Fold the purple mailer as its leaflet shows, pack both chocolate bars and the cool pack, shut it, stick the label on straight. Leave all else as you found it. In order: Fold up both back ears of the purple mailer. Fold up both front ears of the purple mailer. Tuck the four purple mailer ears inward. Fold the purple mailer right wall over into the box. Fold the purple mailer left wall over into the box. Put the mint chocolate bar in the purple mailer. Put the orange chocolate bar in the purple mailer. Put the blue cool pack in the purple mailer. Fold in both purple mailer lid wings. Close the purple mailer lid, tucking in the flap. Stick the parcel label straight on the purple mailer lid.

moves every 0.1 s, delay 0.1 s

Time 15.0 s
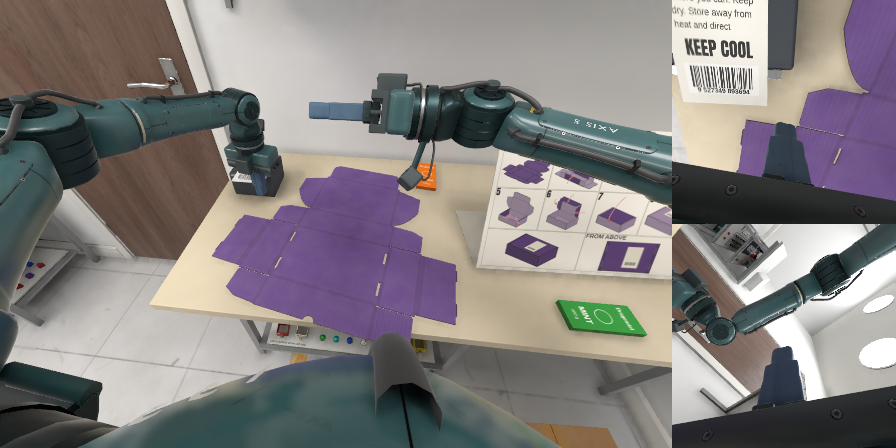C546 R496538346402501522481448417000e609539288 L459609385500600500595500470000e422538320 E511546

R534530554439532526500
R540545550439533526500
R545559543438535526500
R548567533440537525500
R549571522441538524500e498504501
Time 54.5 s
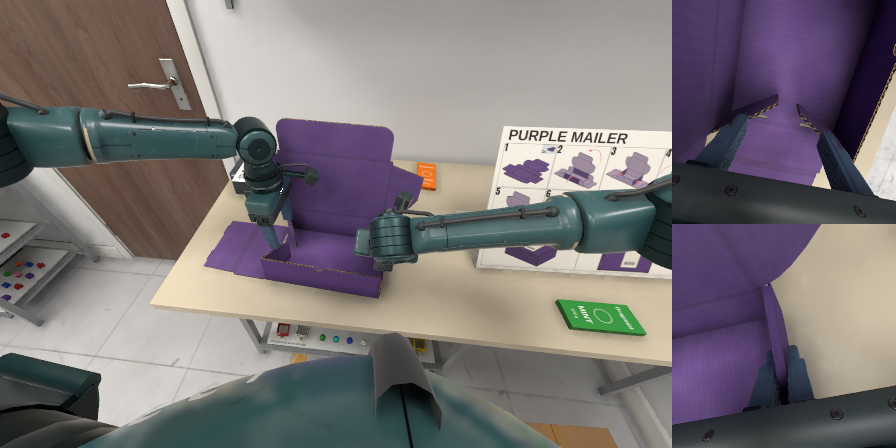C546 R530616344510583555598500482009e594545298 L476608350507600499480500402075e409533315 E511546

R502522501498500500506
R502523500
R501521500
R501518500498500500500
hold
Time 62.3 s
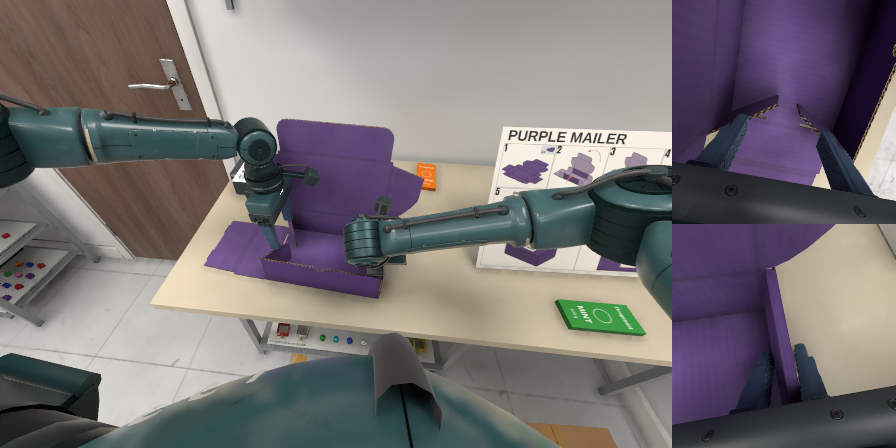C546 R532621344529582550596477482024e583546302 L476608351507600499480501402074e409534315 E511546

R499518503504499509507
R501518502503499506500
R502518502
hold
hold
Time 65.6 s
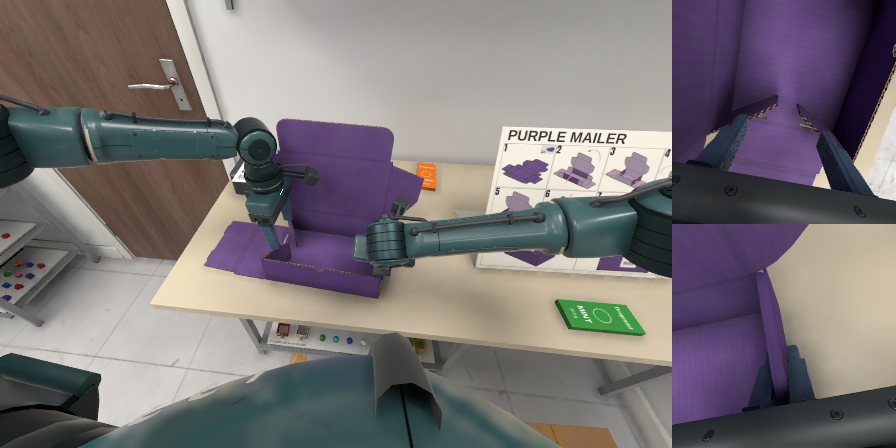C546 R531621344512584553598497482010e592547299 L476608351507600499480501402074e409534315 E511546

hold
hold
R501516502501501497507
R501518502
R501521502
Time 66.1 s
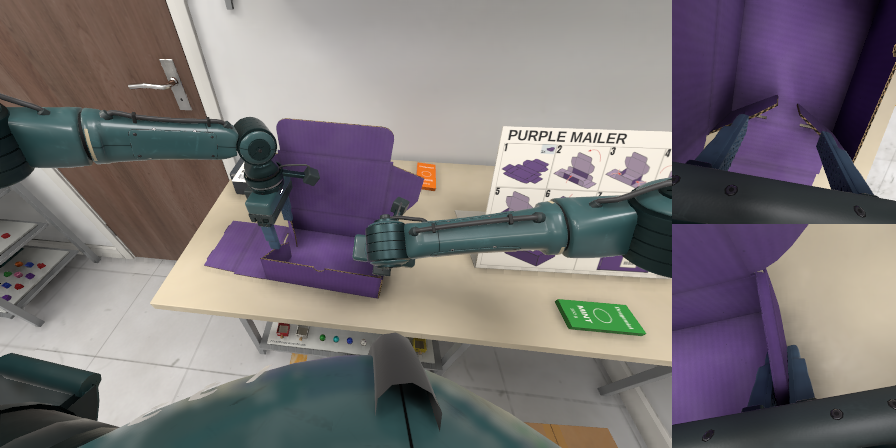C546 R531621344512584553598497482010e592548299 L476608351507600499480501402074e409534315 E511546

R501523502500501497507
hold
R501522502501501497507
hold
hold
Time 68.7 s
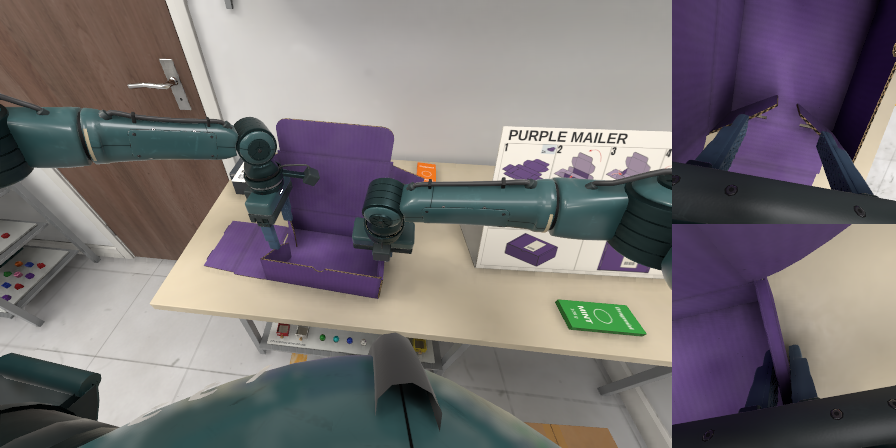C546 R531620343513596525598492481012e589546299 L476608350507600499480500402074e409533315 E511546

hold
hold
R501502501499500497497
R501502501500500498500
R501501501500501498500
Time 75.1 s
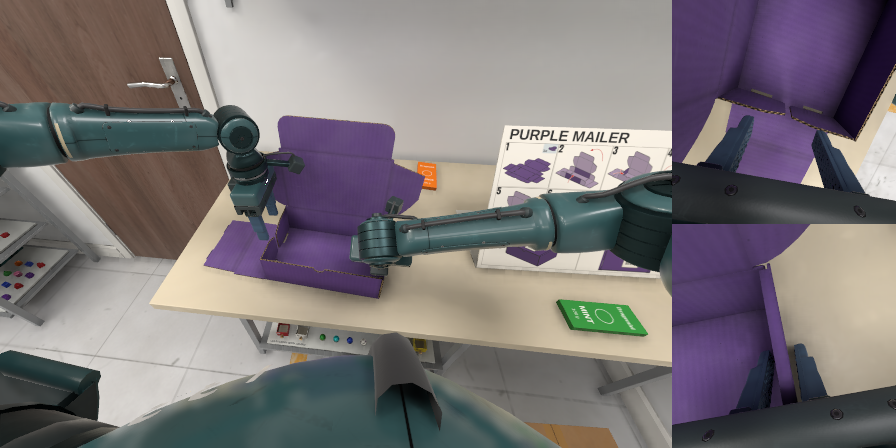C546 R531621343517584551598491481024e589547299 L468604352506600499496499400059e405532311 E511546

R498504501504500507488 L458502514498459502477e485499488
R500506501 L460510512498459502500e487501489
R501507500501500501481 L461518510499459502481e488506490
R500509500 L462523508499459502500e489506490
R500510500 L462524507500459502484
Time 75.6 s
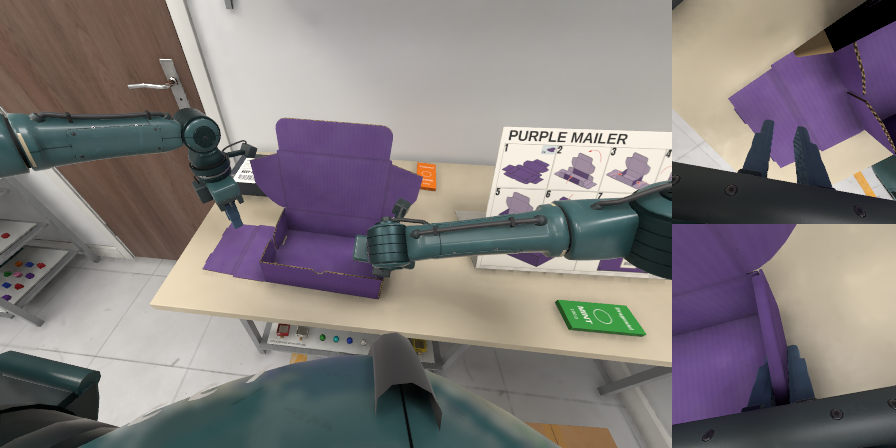C546 R530622344511583554598500481010e592548298 L447609358503600499565497424019e397534305 E511546

L462525507500459502500
L464524508499461502491
L474523506499471502500
L485521504500483501500
L493520502
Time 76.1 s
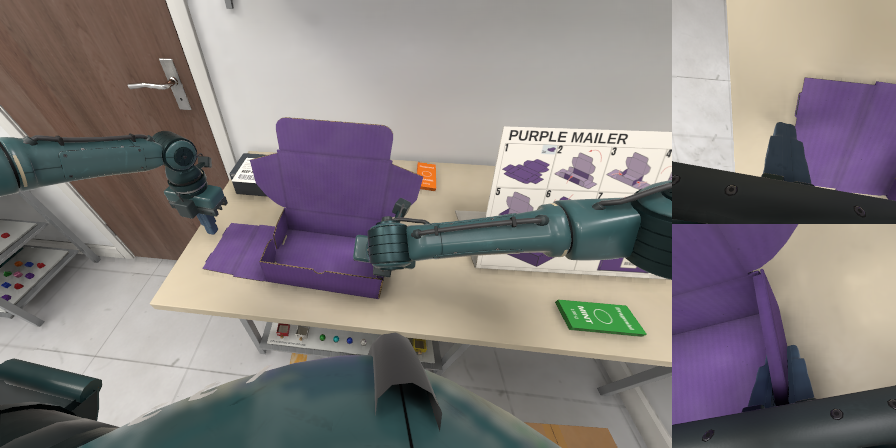C546 R530621344510583554598500482009e593548298 L431620362500600500597500477000e393538302 E511546

L498519501500498500500
L500512501
hold
hold
L503504496500499500500
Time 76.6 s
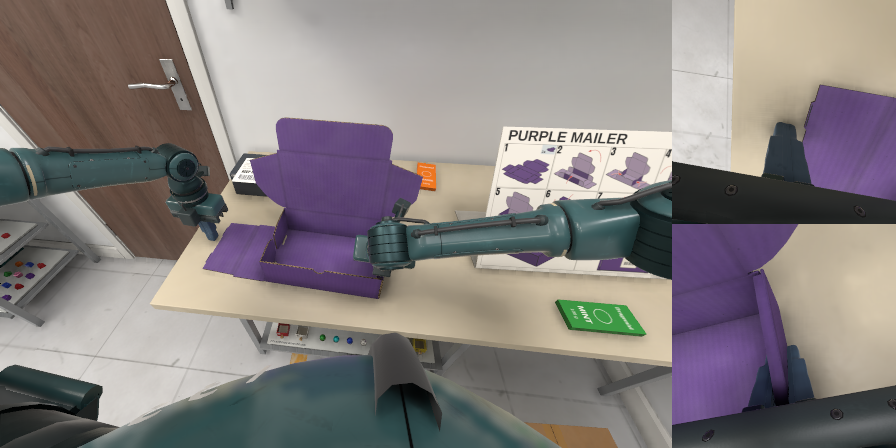C546 R530621344510583554598500482009e592548298 L429625362500600500598500481000e394540303 E511546

L507504493500498500500
L510504492
L511503494e502496503
Re497503501 L509500496e502496502
L507495498
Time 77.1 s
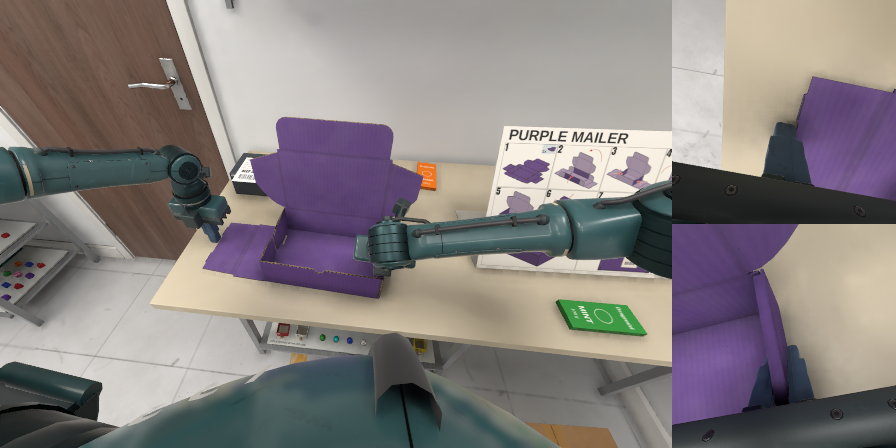C546 R531621344510583554598500482009e593547298 L432625360500600500599500483000e394539302 E511546

L505491499
L506488499
L508487499
L507488499
L502496500
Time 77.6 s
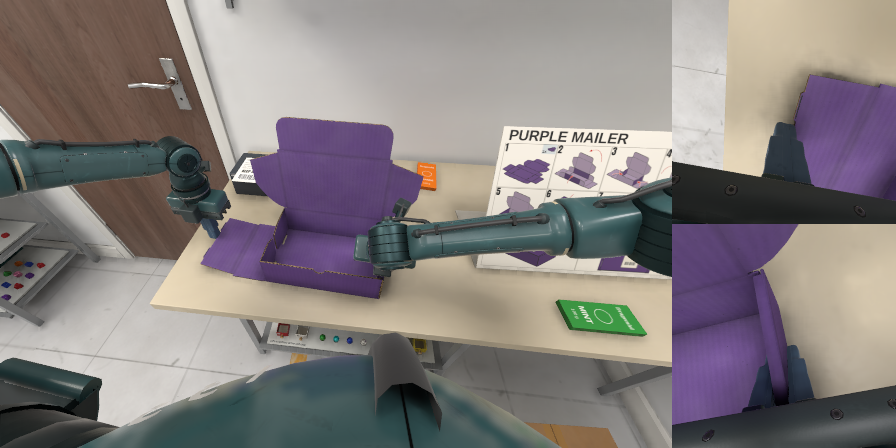C546 R531621344510583554598500482009e593547298 L433620359499600500599501483000e393537302 E511546

L496505501
L494514501
L496517501
L501514501
L505507500500500499500
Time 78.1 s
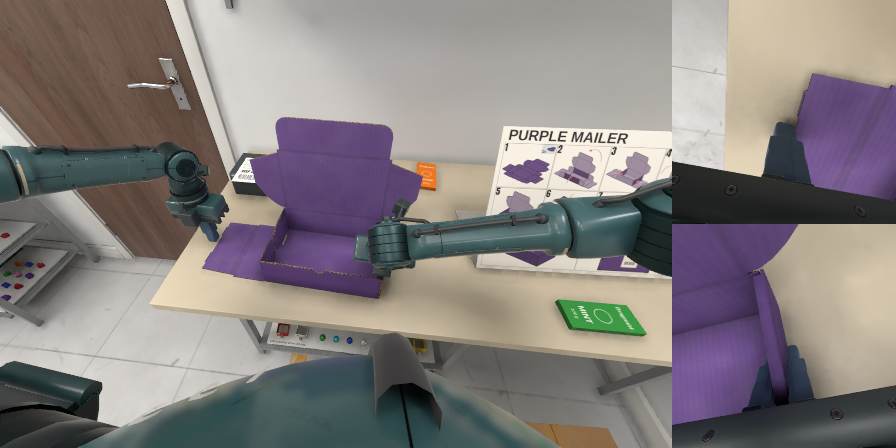C546 R530621344510583554598500482009e592547298 L431624359500600500598500483000e393539301 E511546

L506500500499500495500
L505495499498500490500
L507492499497500485500
L509490498497500483500
L511489498499500483500
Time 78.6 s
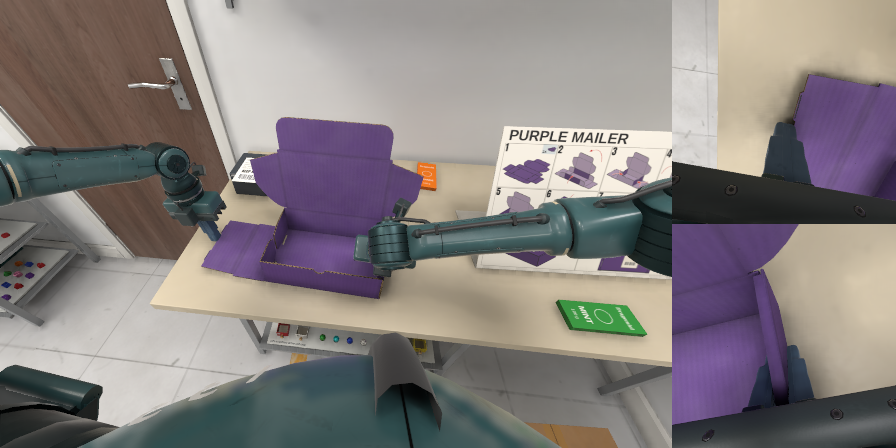C546 R531621344510583554598500482009e593547298 L433623359515599497597485484000e392540300 E511546

L514489498500500484500
L518489497502500486500
L522489497504499489500
L525491496505499492500
L527494495505499495510e496496495
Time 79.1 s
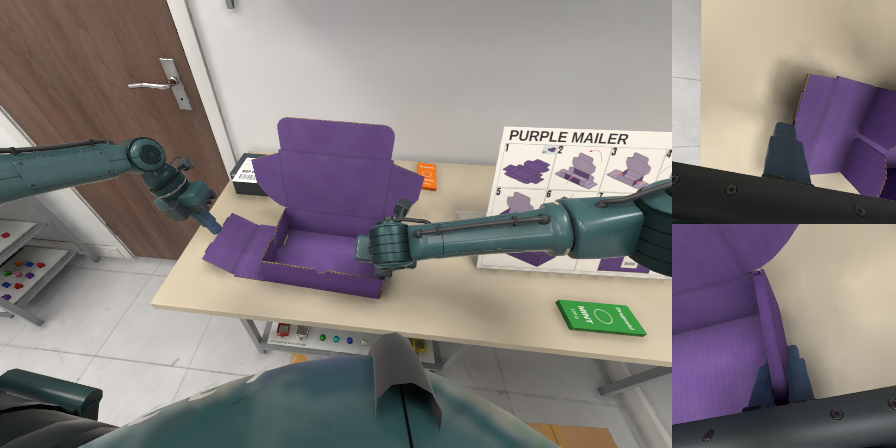C546 R531621344511583554598500482009e593547298 L437615359536593502592465485000e387541294 E511546

L525494496506498497506
L524491497507497497515
L522486498507497498500
L520480500506498498533
L523477500506498498500
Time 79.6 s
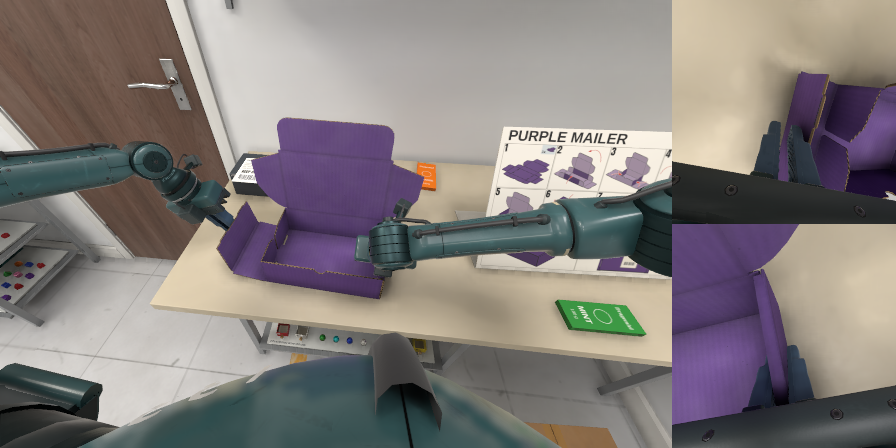C546 R531621344511583554598500482009e593547298 L449610357539591514592463484015e385539291 E511546

L524480500507497498532
L527486500508497498500
L529491500508497498525
L530497500508497499500
L530502499507497499511e508499511
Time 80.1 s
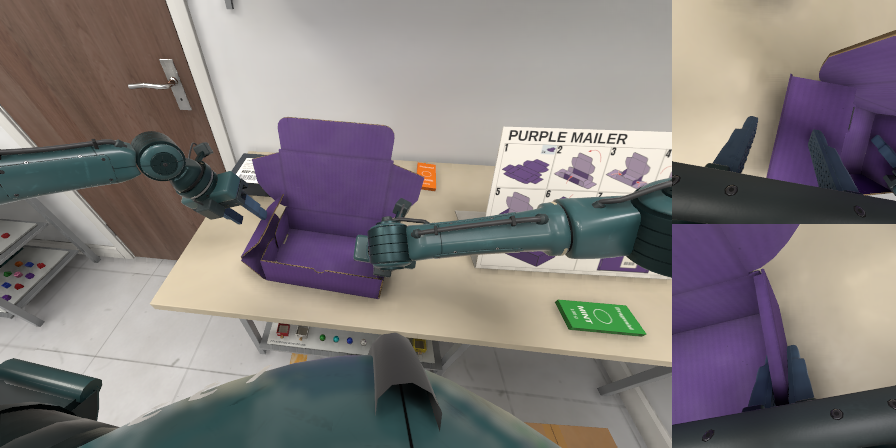C546 R531621344511583554598499481009e592547298 L462602356541587528591462484060e385538291 E511546

L530507498506497499500e510499514
L527509498505498499500e511500515
L517507500503499499500
hold
hold
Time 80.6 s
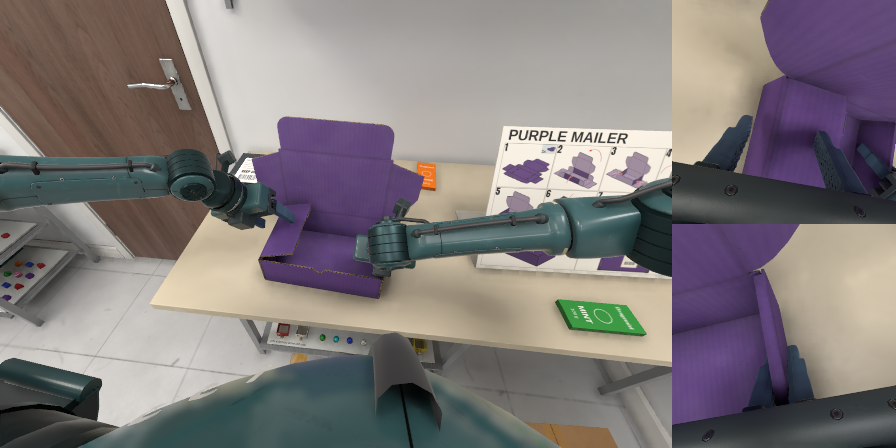C546 R531621344511583554598499481009e592547298 L474604354541583537591462484066e389537297 E511546

hold
hold
L504508502505500506494
L507514502509500512484
L508517501509500514500
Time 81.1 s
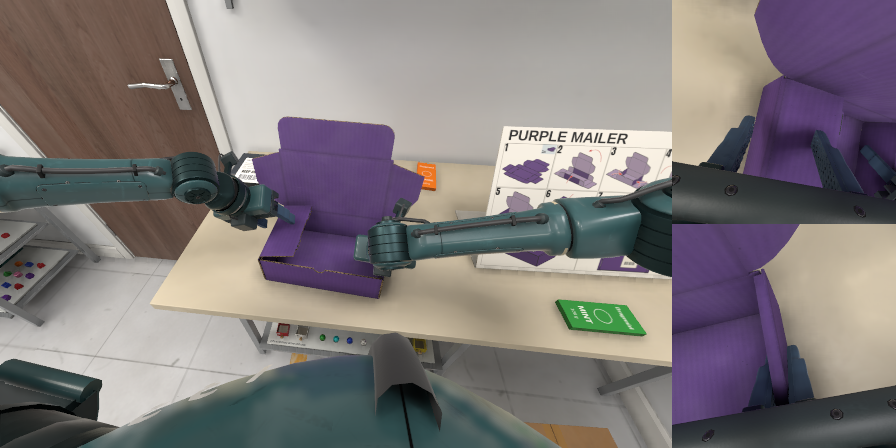C546 R531621344511583554598499481009e592547298 L475605355537583541593467482057e390538298 E511546

L505516501507499514493
L502515501506499515500
L499514501506500515495
L496513502506500515500
L494512502505500515496
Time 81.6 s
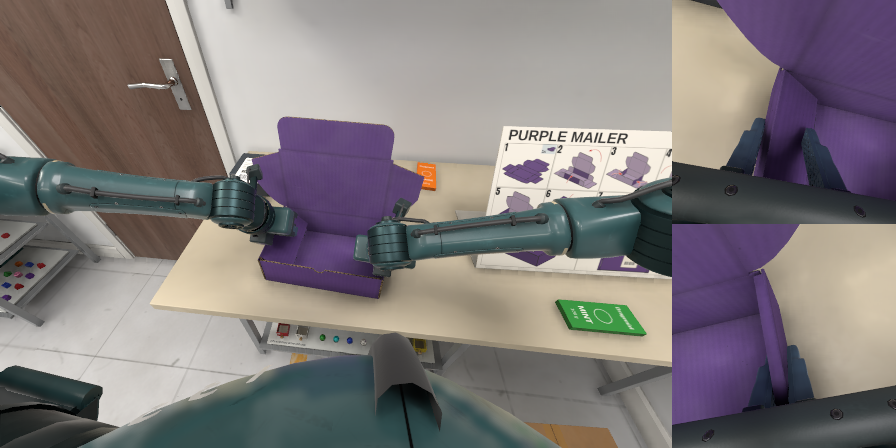C546 R531621344511583554598499481009e592547298 L477612355516583553598494480041e398540307 E511546

L493510502504500515500
L494508502502500513490e517499512
L494506502501500508482e510497507
L495505502500500503490
L495506502500500501490
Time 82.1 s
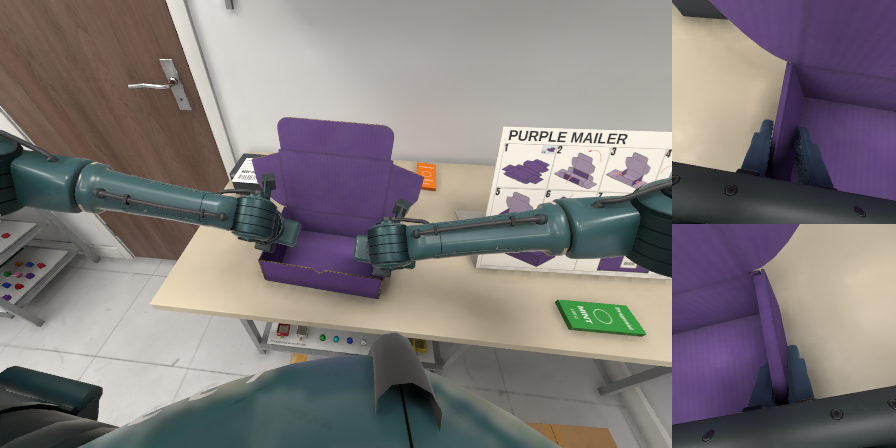C546 R531621344511583554598499481009e592547298 L474616355499582558597515480024e406541312 E511546

L493507502500499501490
L494507502499499501490
L495507502499499501490
L497506502499499498491
L498506502498499495492
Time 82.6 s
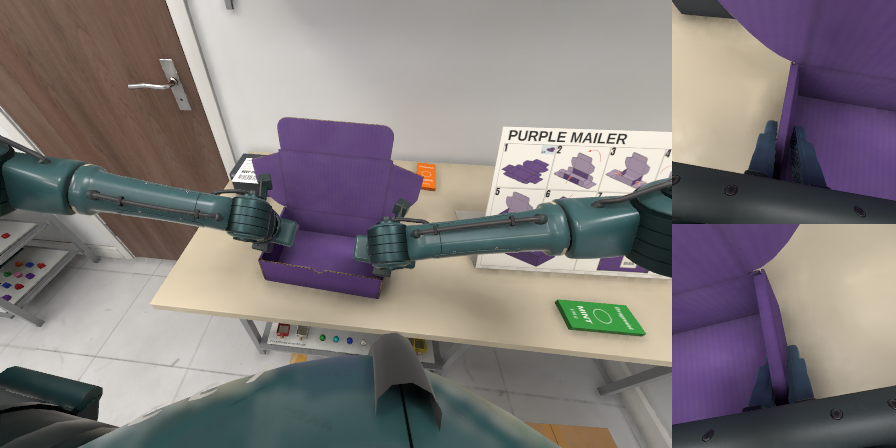C546 R531621344511583554598499481009e592547298 L473616356501582557597513480016e404541311 E511546

L498506501498499493493
L499506501498499493493
L499505501499499496494
L499505501499499500495
L499505501500500501495
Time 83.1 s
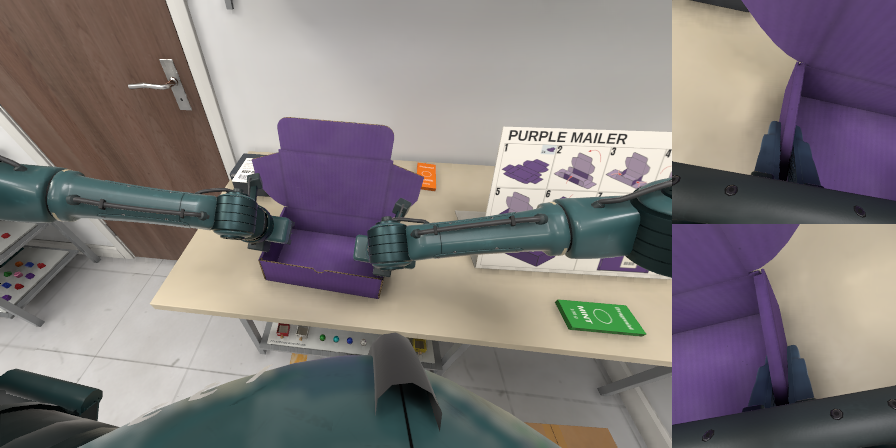C546 R531621344511583554598499481009e592547298 L473616356512583555598499480009e399542307 E511546

hold
hold
hold
hold
L499505501499500500506
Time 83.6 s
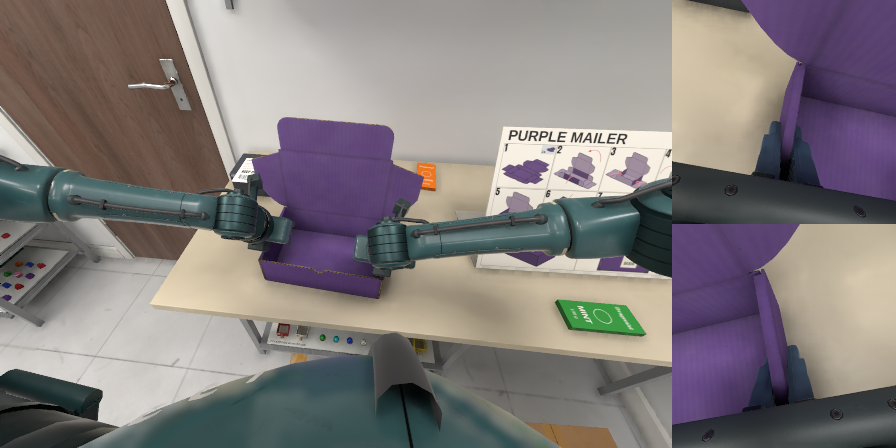C546 R531621344511583554598499481009e592547298 L473616356511583555598500480008e399542307 E511546

L499509501
L499514501
L499518501
L498522501499500501506
L498523501
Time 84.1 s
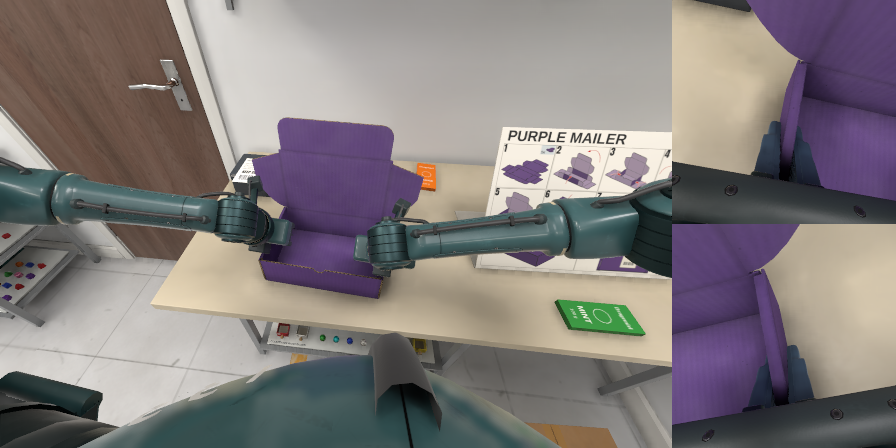C546 R531622344511583554598499481009e592547299 L473618356511582556598500481009e399543308 E511546

L499521501
L499518500
hold
hold
hold
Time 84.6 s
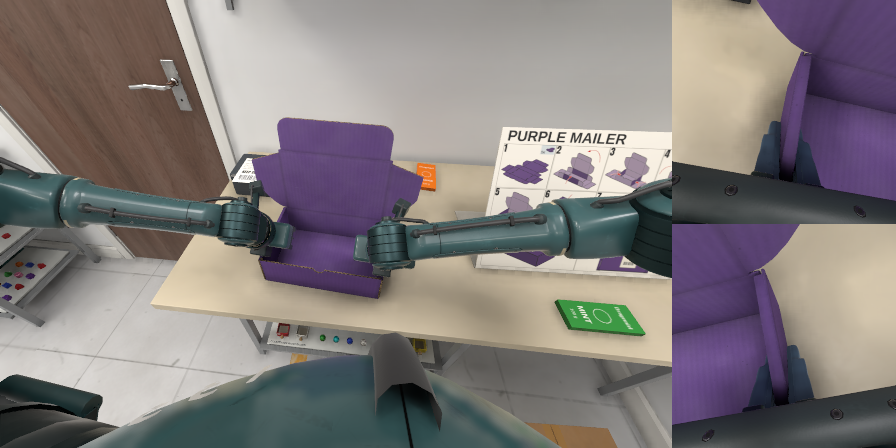C546 R531622344511583554598499481009e592547299 L473620356511582556598500481009e400545308 E511546

L498515501499501502510
L498514501499501503515
L498512501501500504500
L498510502502500504500
L498510502502500504500
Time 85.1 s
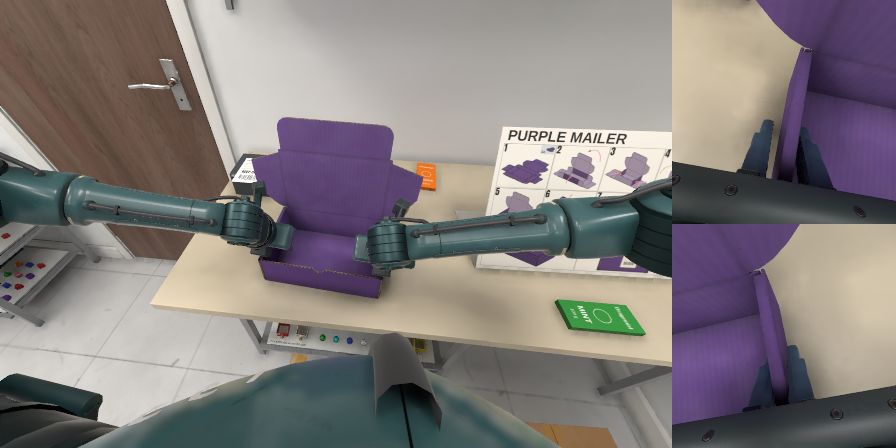C546 R531621344511583554598499481009e592547299 L473621356508583554598504480024e401544309 E511546

L498510502502500504500
L498510502503500504500e508504505
L498511503503500505500e509504506
L498511502503500505500e509504506
L498511502503499505500
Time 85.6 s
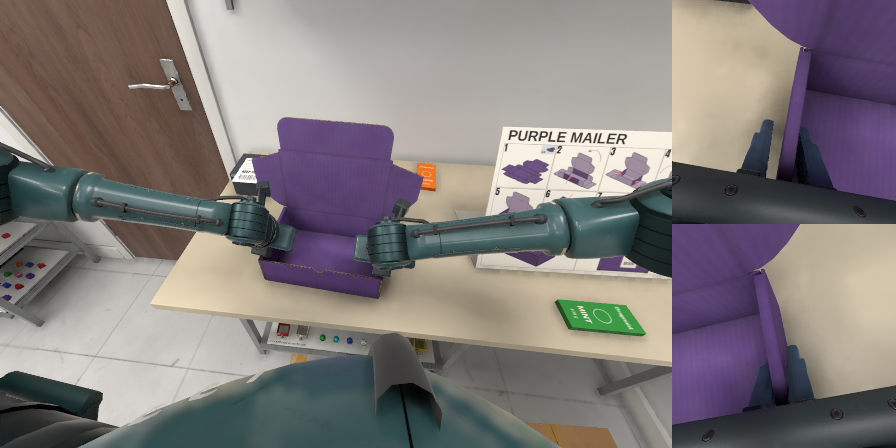C546 R531621344511583554598499481009e592547299 L472621356502583555597511479025e403544311 E511546

L497512502503499505500
L497512503503499505500
L496512503
L496512503503498503500
hold
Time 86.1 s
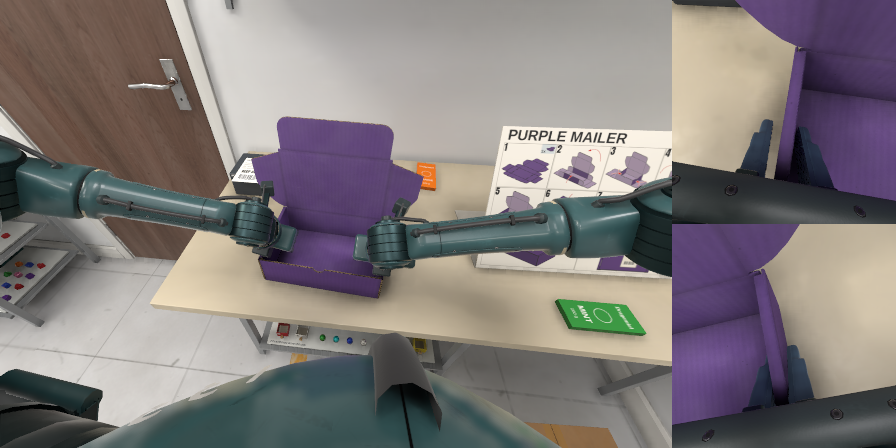C546 R530621344511583554598500481009e592547299 L471621356499583556596516478025e405543312 E511546

hold
L497513502502498501500
L498514502502498500500
L498514502502498500500
L498515502502498500500
L498516502502498500500
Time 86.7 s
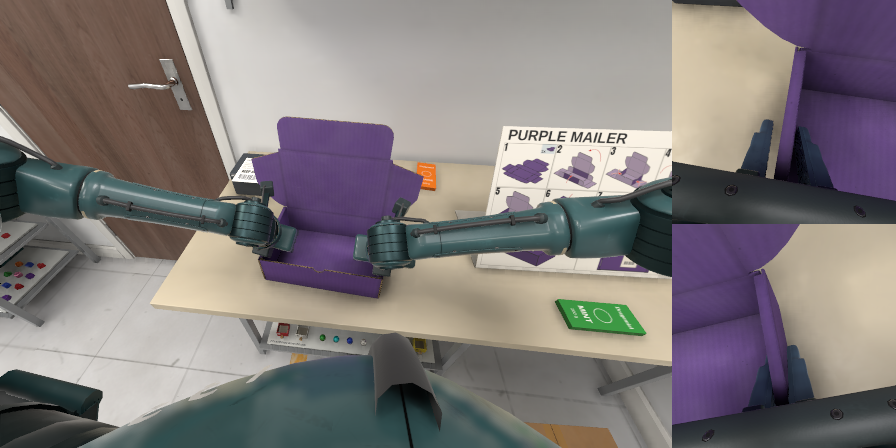C546 R531621344511583554598499481009e592547299 L472621356500583556596515478025e405543312 E511546

L498517502
L498518502
L498519502
L498519502
hold
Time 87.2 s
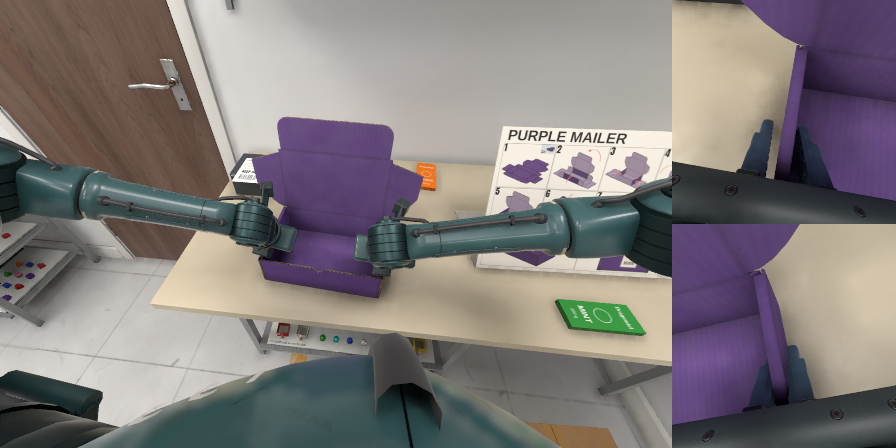C546 R531621344511583554598499481009e592547299 L472621356500583555597514479024e405543312 E511546

hold
L498515503
L497512503504498502500
L497511503504498504500
L496512503504499504500
L496512503505499505500
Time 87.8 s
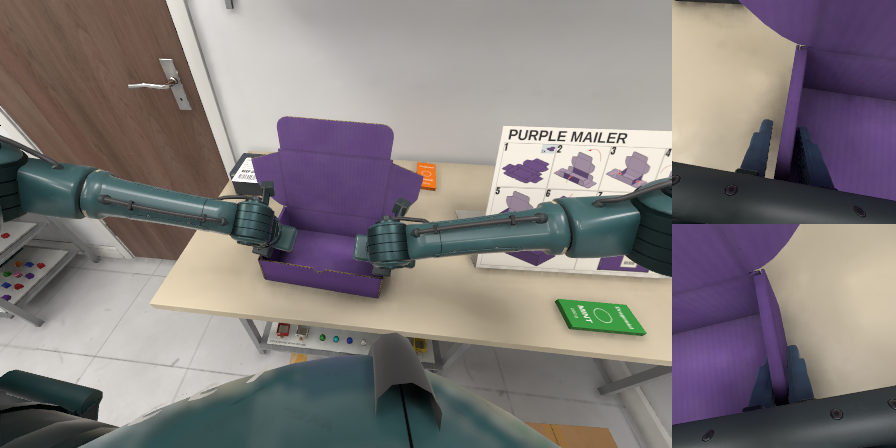C546 R531621344511583554598499481009e592547299 L472621356499584555596516479025e405543312 E511546

L495512503505498505500
L495512503505498505500
L495512503504498505500
L495513503504497503500
L496513503504497501500
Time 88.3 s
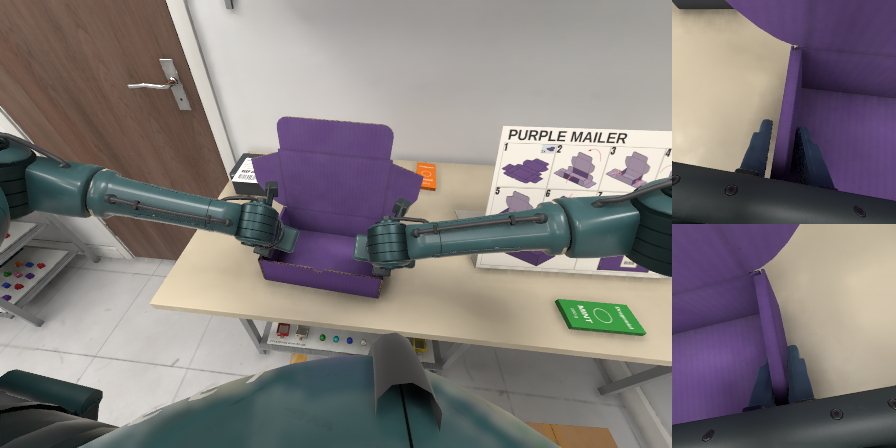C546 R530621344511583554598500481009e592547299 L471621356495583556595520478026e407543313 E511546

L497513503503497499500
L497514503503498498500
L497515503
L497517503
L497519503
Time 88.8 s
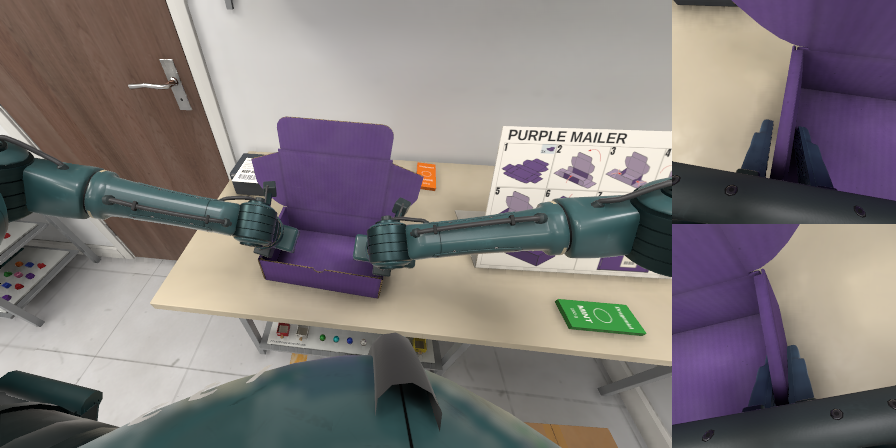C546 R530621344511583554598500481009e592547299 L472621356497583556596518479024e406544313 E511546

L497520503
hold
L497520503
hold
L497520503
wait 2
L497515503
L497510503504499500500
L498505503504499499500e501502500
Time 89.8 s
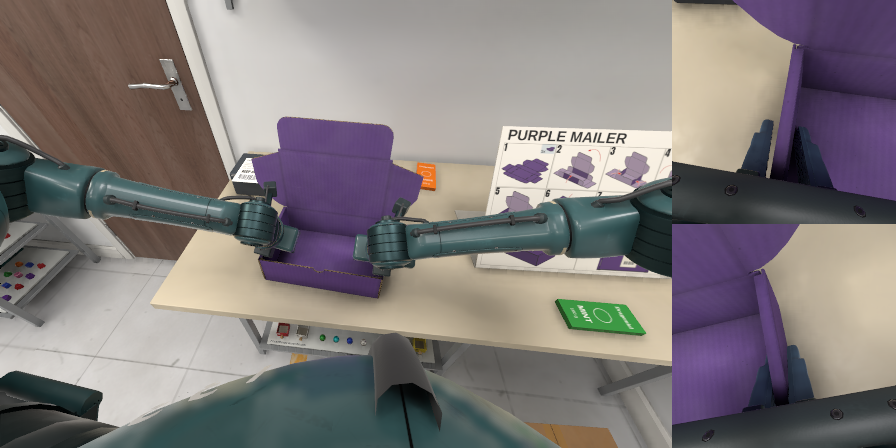C546 R530621344511583554598500481009e592547299 L472621356497584555596518479024e406544313 E511546

L498502503
L498504503
L498507503
L498510502
L498513502
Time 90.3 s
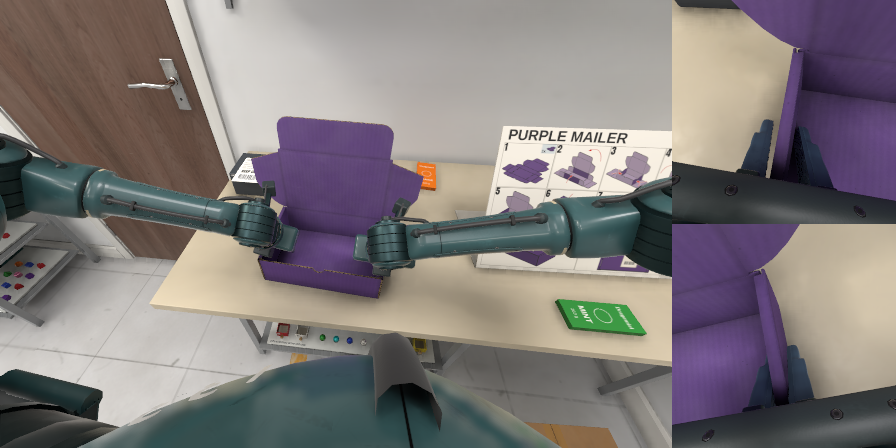C546 R530621344511583554598499481009e592547298 L472620356497582557596517480024e406543313 E511546

hold
hold
L497507502
L497502502502499502500
L497501502
hold
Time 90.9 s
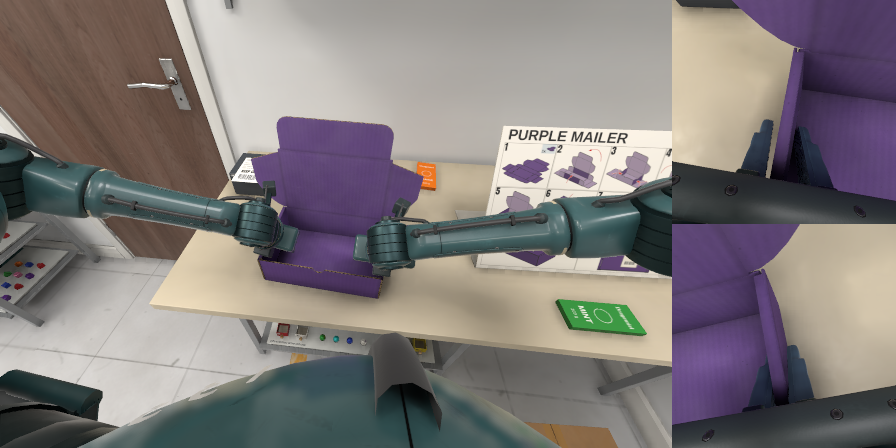C546 R530621344511583554598499481009e592547298 L471620356495582556596519480024e406543312 E511546

L499502502502500501500
L498503502
L499506501
L499508501
L499511501
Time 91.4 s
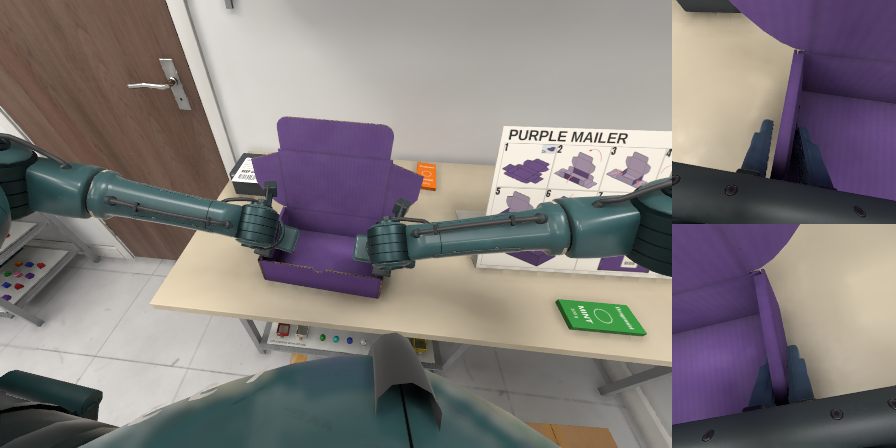C546 R531621344511583554598499481009e592547298 L471620356494581558596520480024e407543313 E511546

L499513501
hold
hold
hold
hold
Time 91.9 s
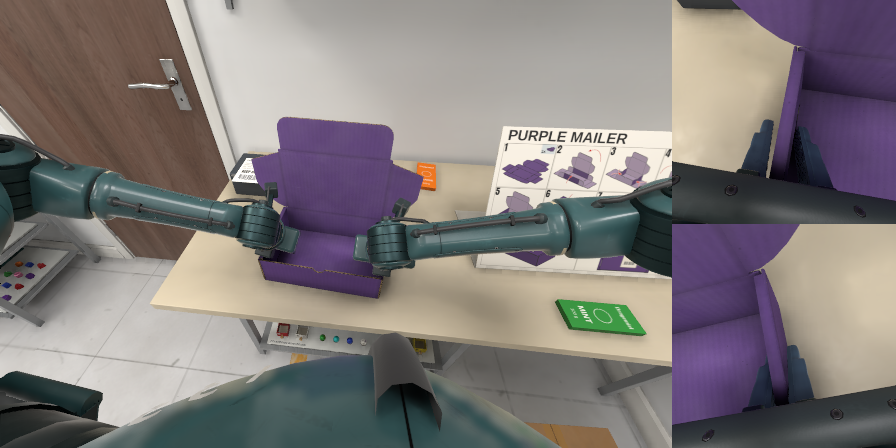C546 R531621344511583554598499481009e592547298 L471621356494582557596520480024e407544313 E511546

hold
L499513502
L499516502
L499518502
L499519502
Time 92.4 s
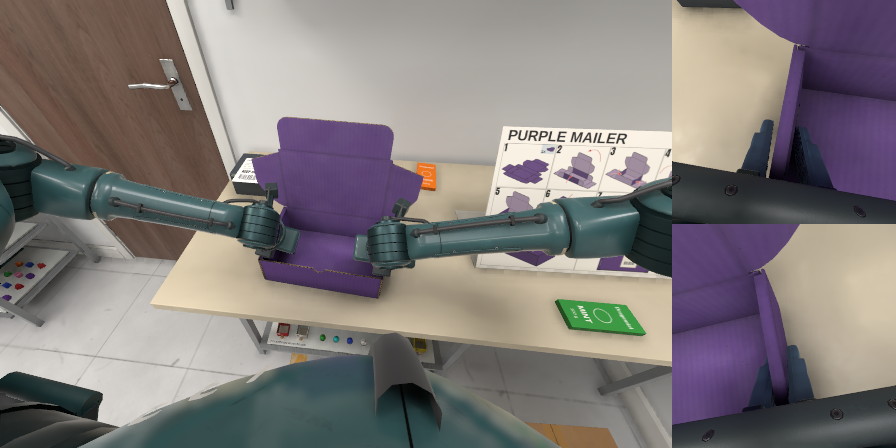C546 R531621344511583554598499481009e592547299 L472622356494582557596520480024e407544314 E511546

L499520502
L499519502
hold
hold
R499508500500500500520 L499514502503499500505
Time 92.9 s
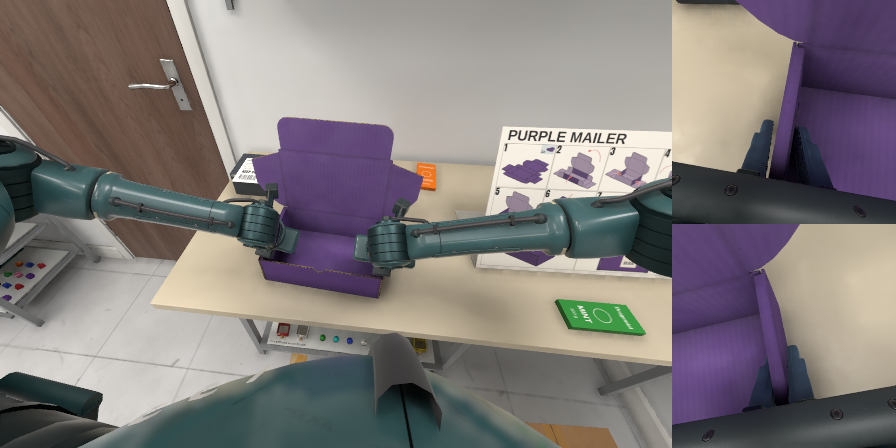C546 R531621344511583554598499481009e592547299 L472622356495583556596520480024e407544314 E511546

R500505500500500500521 L499510502e501503501
R500501500 L499504503e501500501
R500496499 L499498501
R497483491 L500487494
R495469482 L502475485503500499500
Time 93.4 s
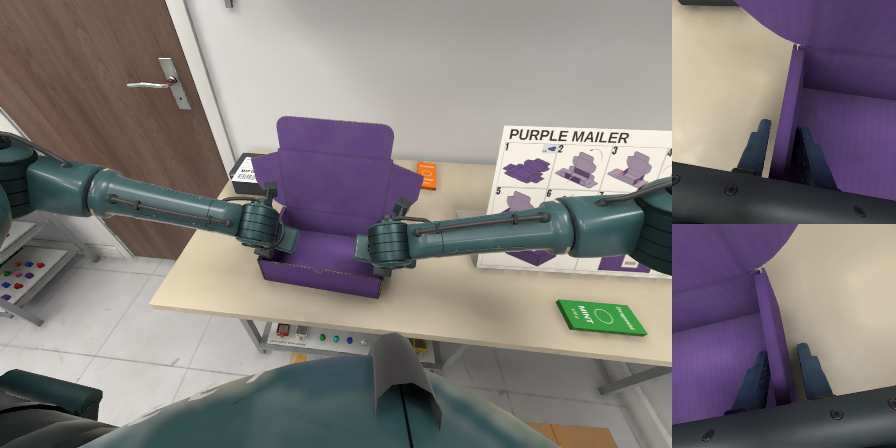C546 R531620343511584554598499481030e593547297 L471621355494583556596520480029e407543312 E511546

R494462475e504478500 L503465478
R497463474500501500503 L502464476
R507467477499504502500e503487499 L500466476e493483495
R521473480497509505509 L496468479
R540482483495514509500e542489475 L480475490
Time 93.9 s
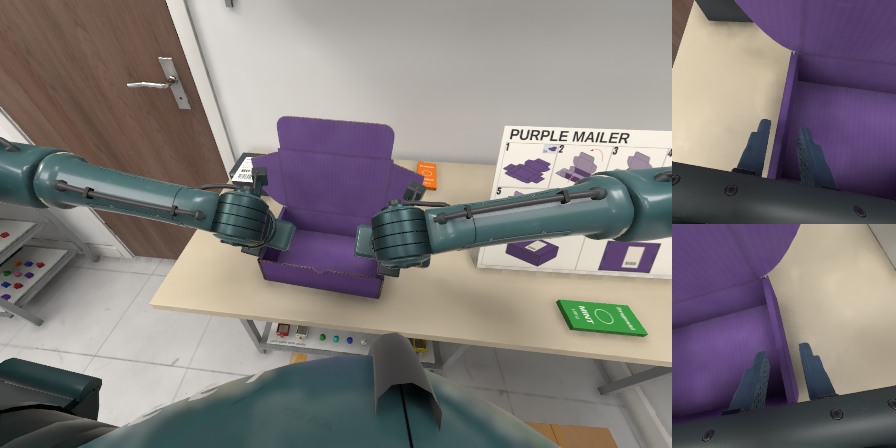C546 R531602331512584553597501477037e596538297 L472603343495581558596520480029e403537310 E511546

R555489486494518512508 L463482502
R561491488493521513500 L450487510
R562492488492522513507 L444490513
R561495488492522512500e543499446 L443491514
R562500488492522511508e538499444 L446491513
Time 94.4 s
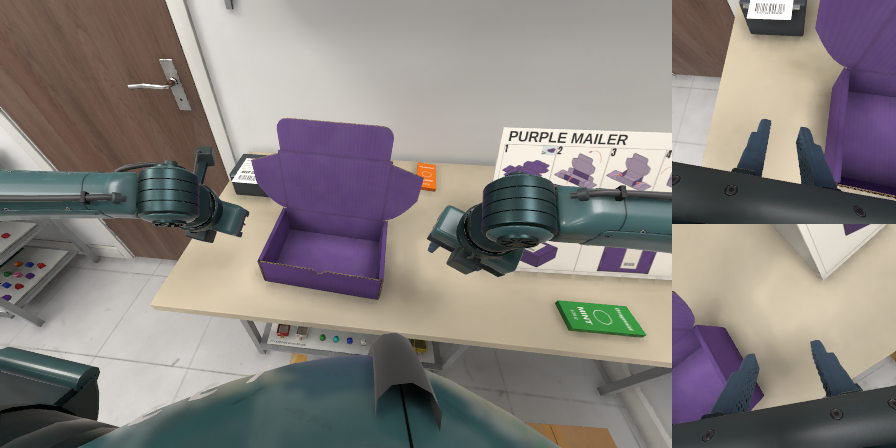C546 R559596324508591540582516445057e621536277 L450595346495582558596520480029e385535291 E511546

R562506488492523510500e530503447 L466494509
R562509488492523509508e522504450 L487498504
R562512488492523507500
R563512488492524505508 L500501500
R562511487492524505500
